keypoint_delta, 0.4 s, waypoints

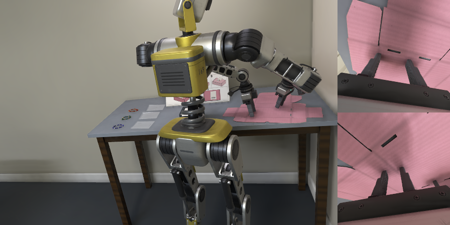R 513 553 1328, -24 92 30, -76 1 -65, 29. L 356 554 1288, 17 98 -7, 40 -1 92, 59. Base. Camera 571, -6 35 94, 98 17 0

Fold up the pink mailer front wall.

R455508458494503498493501485 L457509441495501509504500496 B500500500
